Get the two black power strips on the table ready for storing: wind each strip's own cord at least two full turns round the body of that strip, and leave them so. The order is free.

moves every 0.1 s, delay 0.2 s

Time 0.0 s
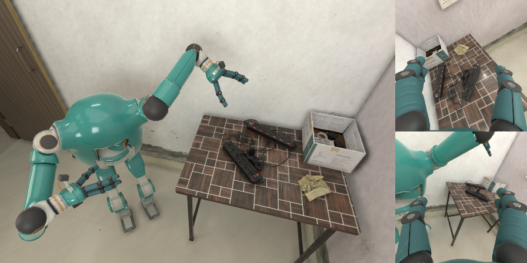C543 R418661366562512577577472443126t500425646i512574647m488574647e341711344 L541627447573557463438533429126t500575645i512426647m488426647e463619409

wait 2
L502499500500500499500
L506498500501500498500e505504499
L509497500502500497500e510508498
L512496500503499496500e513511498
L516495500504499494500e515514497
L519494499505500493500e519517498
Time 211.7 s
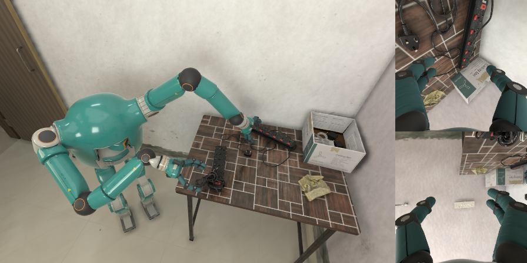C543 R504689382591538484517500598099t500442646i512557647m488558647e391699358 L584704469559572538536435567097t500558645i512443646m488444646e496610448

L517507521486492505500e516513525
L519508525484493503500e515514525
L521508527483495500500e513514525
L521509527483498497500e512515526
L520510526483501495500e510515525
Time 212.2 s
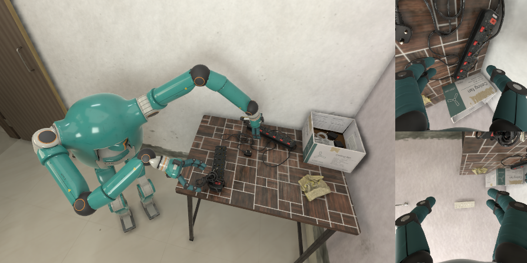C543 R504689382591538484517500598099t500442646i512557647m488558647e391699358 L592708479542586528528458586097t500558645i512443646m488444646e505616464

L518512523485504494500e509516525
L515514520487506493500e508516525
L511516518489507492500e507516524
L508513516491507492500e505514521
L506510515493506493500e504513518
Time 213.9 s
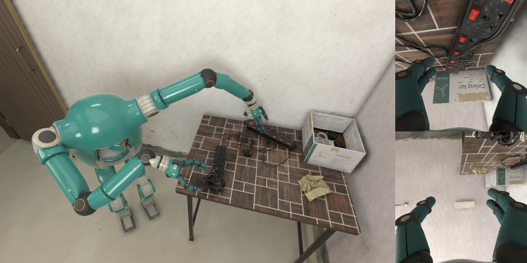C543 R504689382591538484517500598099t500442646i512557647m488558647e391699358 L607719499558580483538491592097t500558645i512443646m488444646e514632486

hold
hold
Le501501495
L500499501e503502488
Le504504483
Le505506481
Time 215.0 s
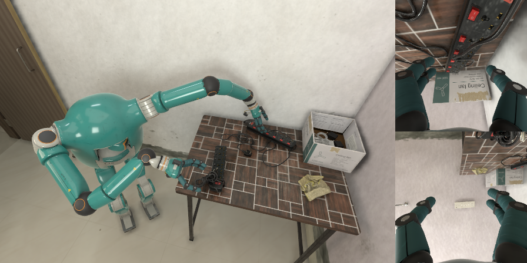C543 R504689382591538484517500598099t500442646i512557647m488558647e391699358 L606719499558580483538491592097t500558645i512443646m488444646e517636475

Le505518481
L500499500e505521480
Le504521482
Le504522486
Le503525486
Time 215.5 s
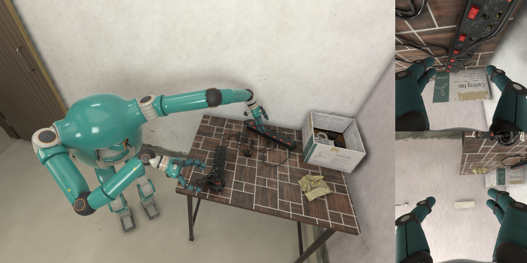C543 R504689382591538484517500598099t500442646i512557647m488558647e391698358 L607719499558580483539491592097t500558645i512443646m488444646e519646464

L500499500e503527487
Re500499500 Le502527490
Le501527492
L501500500e500525494
Le501515499
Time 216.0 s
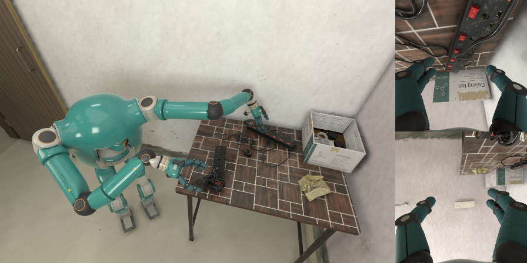C543 R504689382591538484517500598099t500442646i512557647m488558647e391699358 L606719499558580483539491592097t500558645i512443646m488444646e521659457

hold
hold
hold
hold
L507510499t500497500i500501500m500501500
L514520498t500493501i500505501m500504501
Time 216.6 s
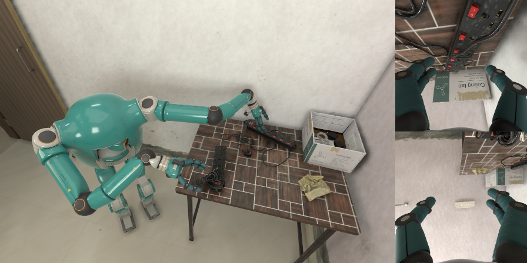C543 R504689382591538484517500598099t500442646i512557647m488558647e391699358 L607719499558580483539492592097t500558645i512443646m488444646e521666455

L516524498t500497500i500503500m500503500
L514521498499501500500t500495501i500504501m500504501
L512518498t500491500i500507500m500508500
L511516499t500502500i500500499m500500499
L510514499i500498499m500498499
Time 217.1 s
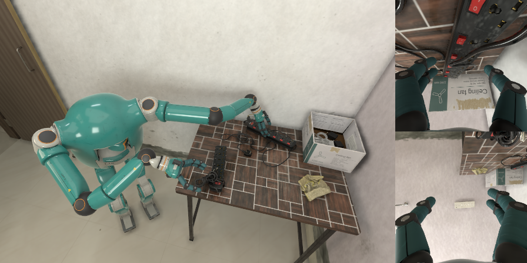C543 R504689382591538484517500598099t500442646i512557647m488558647e391699358 L613729498557580482539492592089t500553646i512447647m488447647e522672461

L508511498i500496500
L506508498m500498500
L504505499
L501503500e501507503
L500501500
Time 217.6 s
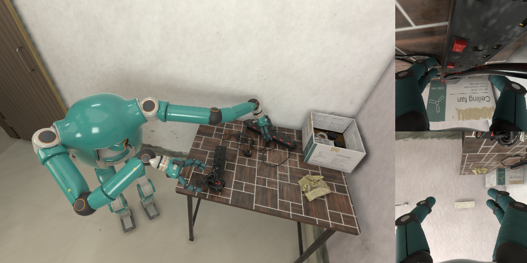C543 R504689382591538484517500598099t500442646i512557647m488558647e391699358 L618736497557580482539493592091t500555646i512446647m488447646e522677467

L500500500500500501500
L500500500
hold
hold
hold
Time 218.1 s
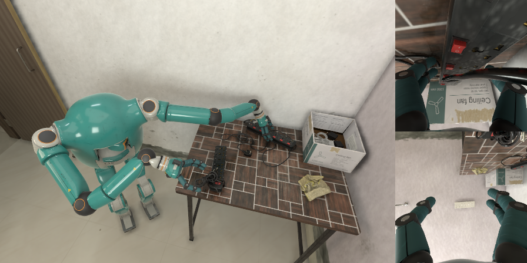C543 R504689382591538484517500598099t500442646i512557647m488558647e391698358 L618736497557580482539493592091t500555646i512446647m488447646e522678468

L503504499499500500500t500493500i500505500m500506500
L506507498
L504505499499500501500
Lt500499499i500506500m500506500
Lm500501500
Lt500499500i500506501
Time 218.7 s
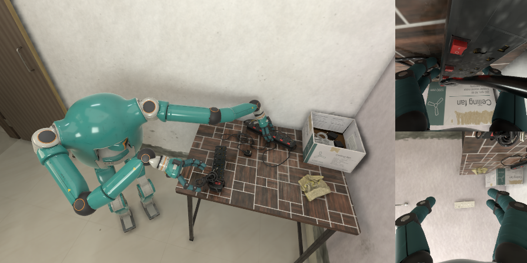C543 R504689382591538484517500598099t500442646i512557647m488558647e391698358 L619738497556580480540495592082t500549646i512448646m488451646e522680472

Lt500498500i500506500m500499500
Lt500497500
Lt500497500
Li500506500
Li500506501
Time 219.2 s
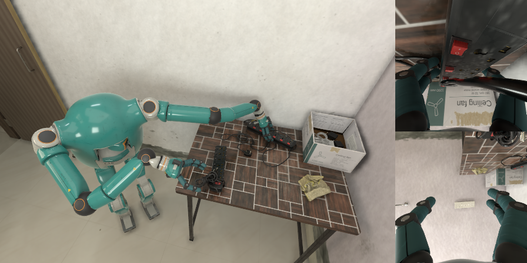C543 R504689382591538484517500598099t500442646i512557647m488558647e391698358 L619738496556580480540496592078t500546645i512452646m488451646e522680472

Lt500499500i500507501
Lt500498500i500506501
hold
Lt500496500i500505500
Lt500495500i500505500
hold
Lt500495500i500501500
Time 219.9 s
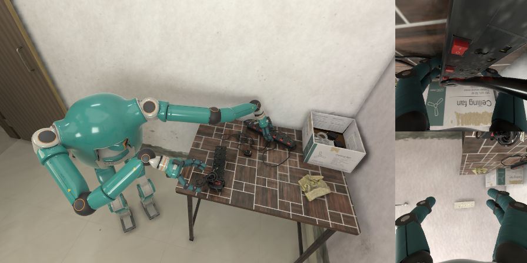C543 R504689382591538484517500598099t500442646i512557647m488558647e391698358 L619738496556580480540496592072t500543645i512456646m488451646e522680472

L500499500t500492499i500507500m500507500
L499492498t500481497i500516499m500517500
L498483495500499500500t500471492i500525496m500526497
L497476494500498500500t500471492i500524496e500489484
L495473493t500469491i500526495m500526497
L494471491501499501500
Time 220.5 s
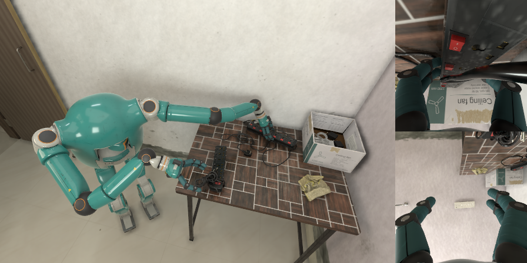C543 R504689382591538484517500598099t500442646i512557647m488558647e391698358 L619735495556581480539495592065t500538645i512459647m488454647e523677469

L492471490501499501500
L490470490501499500500t500469491
L490472491501499499500
L490474491
R500500500 L491477492501500499500
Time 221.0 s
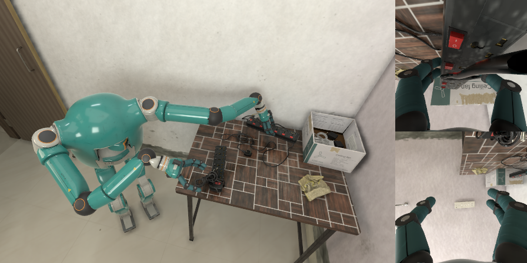C543 R504689382591538484517500598099t500442646i512557647m488558647e391698358 L615720490556581483537494593064t500538645i512459647m488454646e522669458

L492481493501500499500
L494485494
L497492496
L499497500
hold
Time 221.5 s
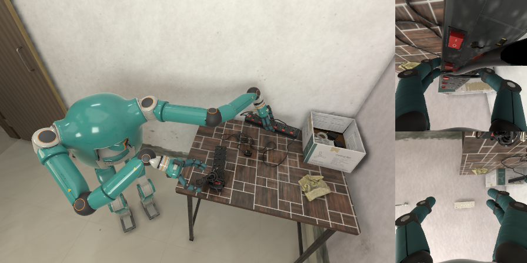C543 R504689382591538484517500598099t500442646i512557647m488558647e391698358 L611708486558580484536492593064t500538645i512459647m488454646e519663449

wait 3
L499499501
hold
hold
L503509504500499501500
L506519508500499502500
L508524510500499503500
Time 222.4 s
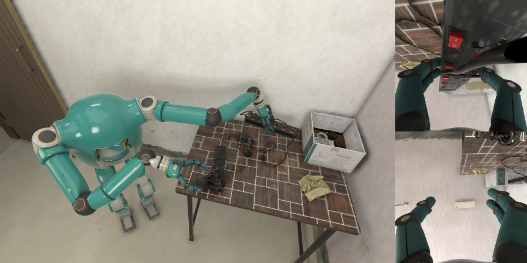C543 R504689382591538484517500598099t500442646i512557647m488558647e391698358 L611708486557580484536492593064t500538645i512459647m488454646e519663448

L508525510499498503500
L507526510499498503500
L506526509
L505524507500499502500
L505521506500499502500
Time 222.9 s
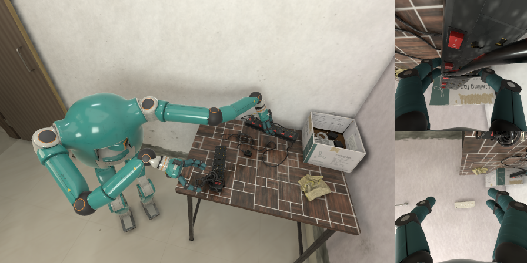C543 R504689382591538484517500598099t500442646i512557647m488558647e391698358 L615721491554583485534495594064t500538645i512459647m488454646e522670458

L503518505499499501500
L502516505
L502513504500500501500
L502511503500500501500
L500506502
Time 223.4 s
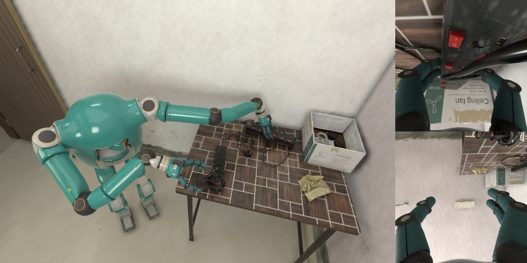C543 R504689382591538484517500598099t500442646i512557647m488558647e391698358 L617734495552584485533497595064t500538645i512459647m488454646e522677466

hold
hold
hold
L501501499t500470491i500525495
Lt500479495i500518497m500519498
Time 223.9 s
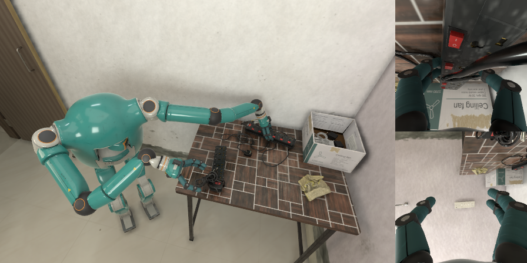C543 R504689382591538484517500598099t500442646i512557647m488558647e391698358 L618737496551584485532497595064t500538645i512459647m488454646e522678469

Lt500497500i500504500m500508500
Lt500509500i500495500m500499500
Lt500511500i500493500m500498500
Lt500510500i500492500
L500500501t500505500i500496500m500498500
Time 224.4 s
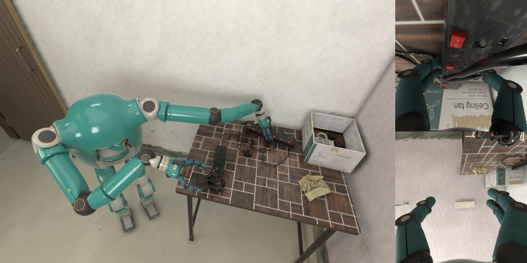C543 R504689382591538484517500598099t500442646i512557647m488558647e391698358 L618737495551584484533498595070t500543645i512457647m488454646e522678469

Lt500501500i500499500m500499500
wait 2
L500501500
L500503500498500498500
L500505500497501497500
L501505499498501497500
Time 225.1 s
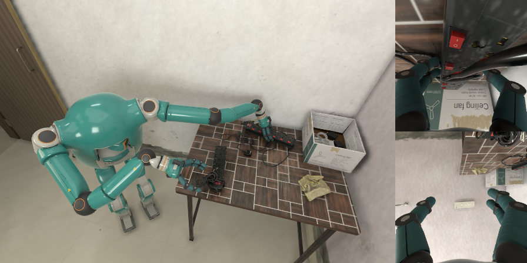C543 R504689382591538484517500598099t500442646i512557647m488558647e391698358 L618737496551584485532497595080t500549645i512452647m488452646e522679469

L501504499498501498500e498507499
Li500501500
hold
hold
hold
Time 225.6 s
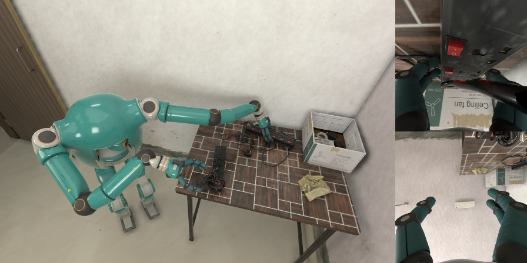C543 R504689382591538484517500598099t500442646i512557647m488558647e391699358 L618738495555581480534500594080t500549645i512452646m488452646e522681469

Lt500495500i500506500m500505500
hold
Lm500505500
Lt500497500i500506501m500501500
Lt500496500i500506501
Lt500495500
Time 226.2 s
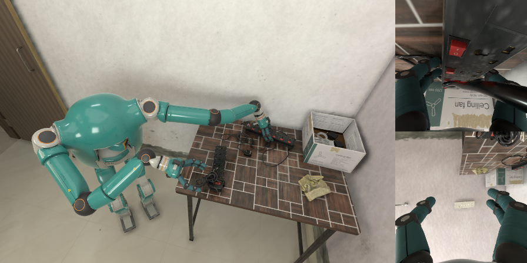C543 R504689382591538484517500598099t500442646i512557647m488558647e391699358 L618738495554581480534501594073t500545645i512454646m488455646e522681469

Lt500500501
Lt500501500
Li500505500
Li500501500
Lt500488499i500509500m500509500
Lt500476496i500518498m500518498
Lt500468492i500526496m500525496
Lm500526496
Lt500469491i500523496m500528495
hold
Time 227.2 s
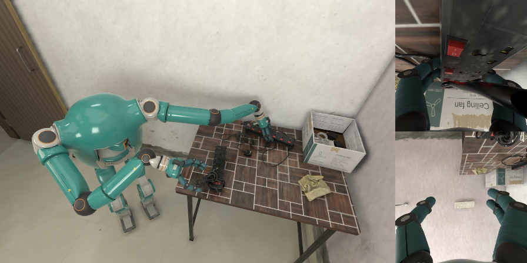C543 R504689382591538484517500598099t500442646i512557647m488558647e391699358 L618739495554581480534500594064t500539645i512460646m488456646e522681469

Lm500528496
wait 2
L497496501502497501500
L494490501504494503500
L492482500505491503500
L491476500506490502500
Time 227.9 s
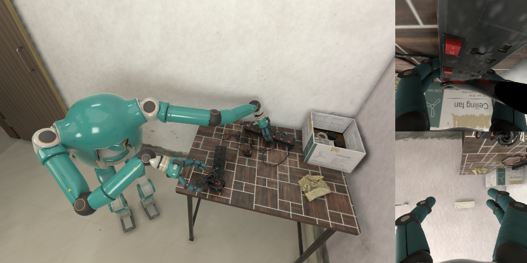C543 R504689382591538484517500598099t500442646i512557647m488558647e391699358 L617738495554582481533500594064t500539645i512460646m488456646e522680468

L490473499507490501500
L488472498508489500500
L486472496509487500500
L486474495510487499500
L486476494512489497500
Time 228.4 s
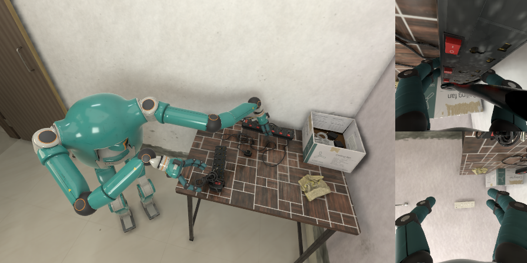C543 R504689382591538484517500598099t500442646i512557647m488558647e391699358 L611725495554584504513487598064t500538645i512460646m488456646e520675451

L487478493514490497500
L490480490516492497500
L492481488517494497500
L493481488517496497500
L494480487518498497500
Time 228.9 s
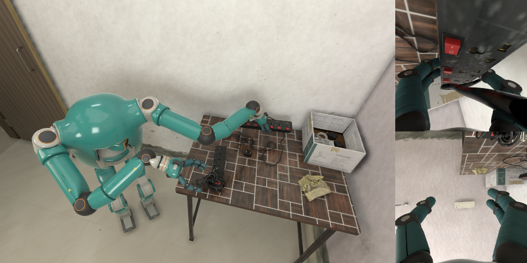C543 R504689382591538484517500598099t500442646i512557647m488558647e391699358 L605713492555576535493462592064t500538645i512460646m488456646e512678432

L495478487518499497500
L495477487518499497500
L495476487518499498500
L496476487518500498500
L497477488518501498500
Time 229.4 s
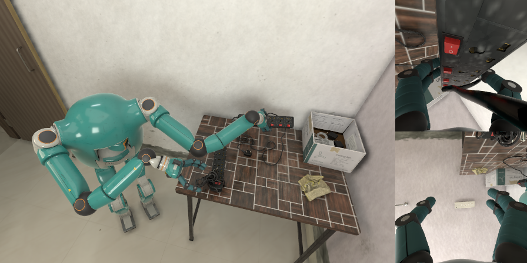C543 R504689382591538484517500598099t500442646i512557647m488558647e391699358 L602701485558556560487434574064t500538645i512459646m488456647e503688423

L498478487518501498500
L498480487518501498500
L499481487518501499500
L500481488518502498500
L500481488518502498500
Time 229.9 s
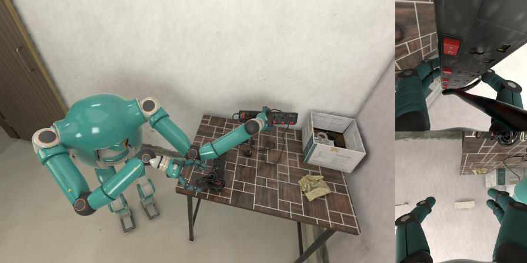C543 R504689382591538484517500598099t500442646i512557647m488558647e391699358 L600689479561530573485414548063t500538645i512459646m488455647e497697421

L499482489518502498500
L500482489518502497500
L500482489518502497500
L500484489516502497500
L500490493510502498500
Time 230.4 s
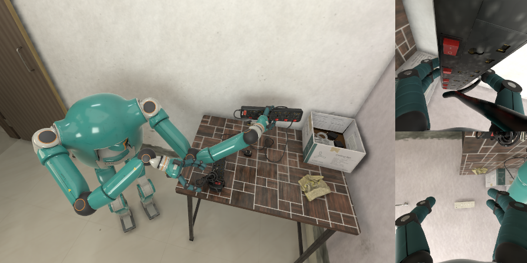C543 R504689382591538484517500598099t500442646i512557647m488558647e391699358 L601678472565501576481403517063t500538645i512459646m488455647e495707424

hold
hold
hold
L498492499503500497500
L497483497507501493500
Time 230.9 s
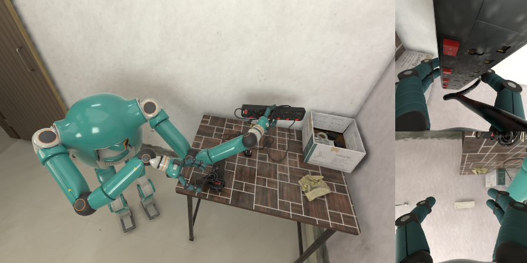C543 R504689382591538484517500598099t500442646i512557647m488558647e391699358 L601674470566490574479402505063t500538644i512459646m488455647e494711427

L496478495509502492500
L495476492510503491500t500472493i500525495m500529495
L495472489511504491500
L495469488513504492500
L494466489514504494500
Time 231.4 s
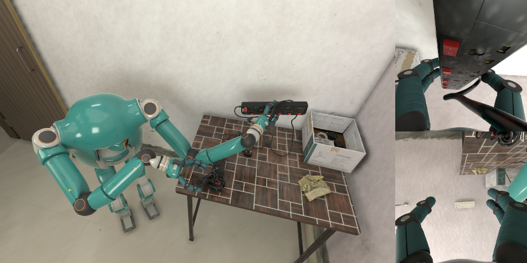C543 R504689382591538484517500598099t500442646i512557647m488558647e391699358 L599664467566471569466406493063t500538645i512459646m488455647e494715431

L494463489516503495500
L492463489517502496500
L490465490517502496500
L490461496515505495500
L491458502512509495500
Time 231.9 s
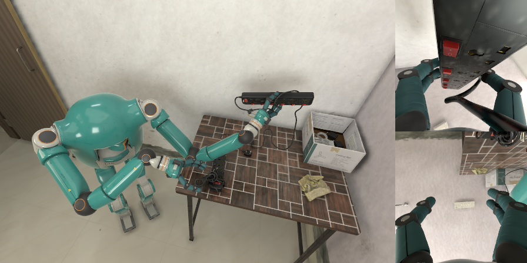C543 R504689382591538484517500598099t500442646i512557647m488558647e391699358 L595645460566446553455416469063t500538645i512459646m488455647e496718437

L491468507509510496500
L491480509506509498500
L491484511505508498500
L485486508507509497500e484462445
L479494501509512497500e483468457
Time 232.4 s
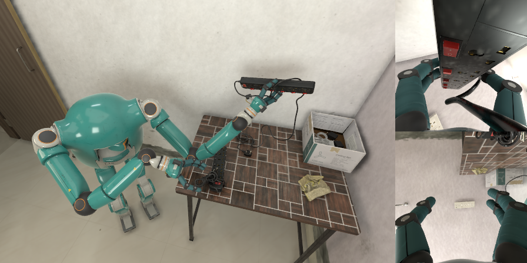C543 R504689382591538484517500598099t500442646i512557647m488558647e391699358 L591628462568434531444426463063t500538645i512459646m488455647e496717435

L476492493511512496500e490486480
L471479488511509492500e497499497
L470473483511506489500e501508506
L470475480512504488500e502515512
L473481480513502488500e504518517
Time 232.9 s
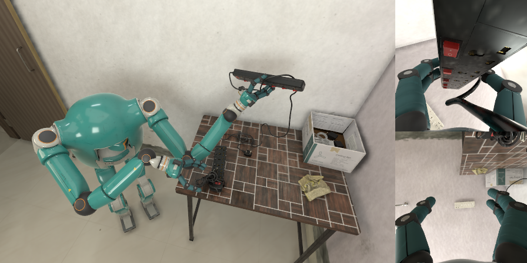C543 R504689382591538484517500598099t500442646i512557647m488558647e391699358 L577620459564423506430439463063t500538645i512459646m488455647e490705418

L476483481513500487500e505516519
L479485482514498487500e507514520
L482487484514497488500e509511520
L484489487513497489500e511508520
L485489489513497489500e511505519
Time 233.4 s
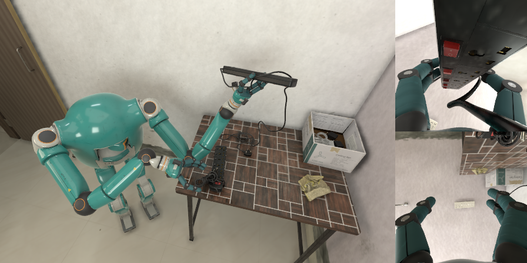C543 R504689382591538484517500598099t500442646i512557647m488558647e391698358 L563611449545412485419467451064t500538645i512459646m488455647e492713427

L486490489514497488500e512502519
L486491489514497488500
L490494492510498492500
L495496496504499496500
Lt500470492i500524496
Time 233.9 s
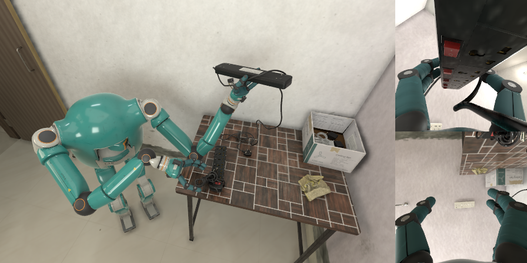C543 R504689382591538484517500598099t500442646i512557647m488558647e391698358 L555606442527410465418498442064t500538645i512459646m488456646e498716437

hold
hold
hold
hold
hold
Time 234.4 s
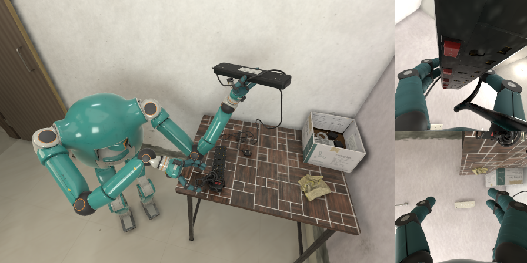C543 R504689382591538484517500598099t500442646i512557647m488558647e391698358 L554605441525410464419500442063t500538645i512459646m488456646e499715439

hold
R500498500500500499500 L494496494501500497500
R501497500500499498500 L487493488502500494500
R503495501500498497500 L483492484502501493500
R504492501499498496500 L481491483502501492500
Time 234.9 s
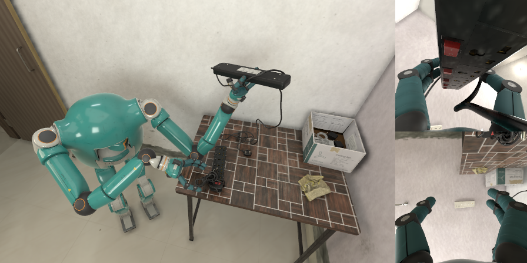C543 R504689382592537484517499599099t500442646i512557647m488558647e391698358 L552605440523410463419503442063t500538645i512459646m488456646e499715438

R505489502499498495500 L478490480503500490500
R506488503500497495500 L475489478503500489500e497495489
R506487503500497494500 L473489475504500489500e498494489
R506486503499497493500 L471488473506499489500e500495493
R507486503499497493500 L471489474507499489500
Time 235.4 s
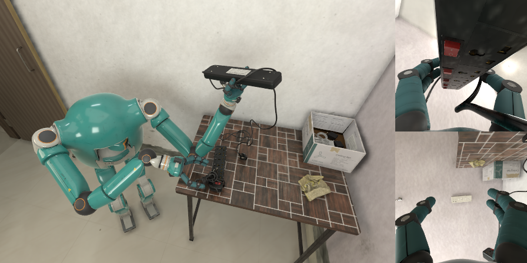C543 R507683383595529488512499599099t500442646i512557647m488558647e392698359 L540600429507409459420520443063t500538645i512459646m488456646e498714434

R507486503499497493500 L470489475507499489500
R507487503500497493500 L472491475508499491500
R506488503500497494500 L474492476508499492500
R505490502499497495500 L477493479507499493500
R504491502499498496500 L479493482506499494500e504493499
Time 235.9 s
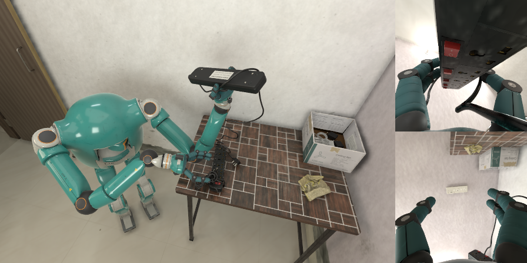C543 R511676385598517494507499600099t500442646i512557647m488558647e393698359 L524595415491416447427542446064t500538645i512459646m488456646e499711433

R503493501500499497500 L482494484506499494500e504493499
R502496501500499498500 L485495487505499495500e504494500
L491497493e503497501
R500500500 L497498498502500499500e502499500
hold
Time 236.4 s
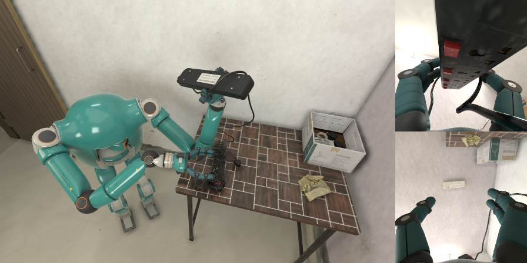C543 R513672385599511496504500600099t500442646i512557647m488558647e393697360 L513592406483423439433555449064t500538645i512460646m488456646e501708433

L500498501500500500500
hold
hold
hold
hold
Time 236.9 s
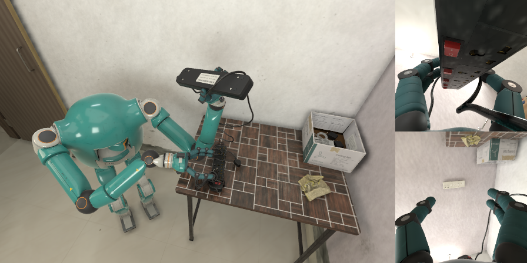C543 R513672385599511496504500600099t500442646i512557647m488558647e393697360 L513592406483423438434555450064t500538645i512460646m488456646e501707433

hold
hold
R502497501502499499500t500503500i500499500m500499500 L497501493502499499500
R503494503503499499500t500511500i500490500m500490500 L494502486503498498500
R505491505505498499500t500512500i500489500m500489500 L492503483504497497500
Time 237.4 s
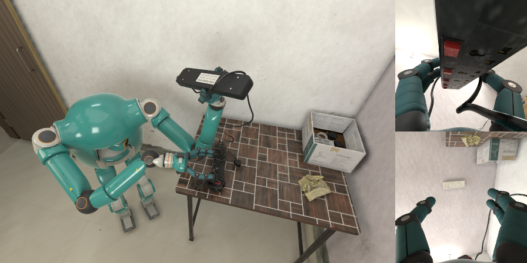C543 R513672385599511497503499600099t500442646i512557647m488558647e393697360 L513592405483423438434555450063t500538645i512460646m488456646e501707433

R508487506508497498500i500489500m500489500 L490503481505496496500
R510485507510497498500t500498500i500499500m500499500 L490503479505496496500
R511483508510496498500t500507500i500493500m500493500 L489504477506496497500
R511482507511496497500t500498500i500498500m500498500 L489504477506496497500
R511482508511496497500t500502500 L489504478506496496500
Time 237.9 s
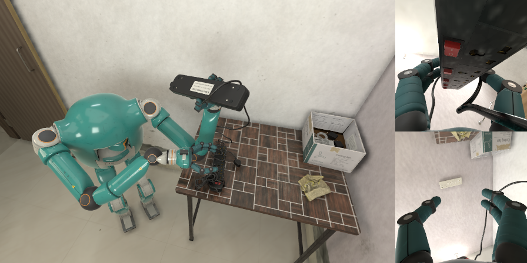C543 R518665388600508503498486599079t500451646i512547647m488547647e397695362 L508595395483430431441563451064t500538645i512460646m488456646e501708433

R510484507510497498500t500502500i500496500m500496500 L490504479505497496500
R509486507508497498500t500514499i500489499m500489499 L490503481505497497500e498497495
R506490504506498499500t500502500i500499500m500498500 L491502483505497497500e498497494
R503494503504499499500t500498500i500504500m500504500 L492502485504498497500
R502497502502499499500 L496501491
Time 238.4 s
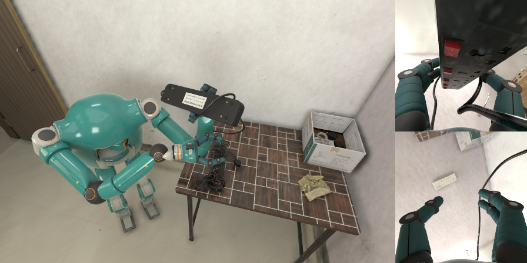C543 R523656392599502510491468594061t500460646i512538647m488538647e402691366 L502598383484438423448572453064t500538645i512460646m488456646e501707432

Rm500504500
hold
hold
hold
hold
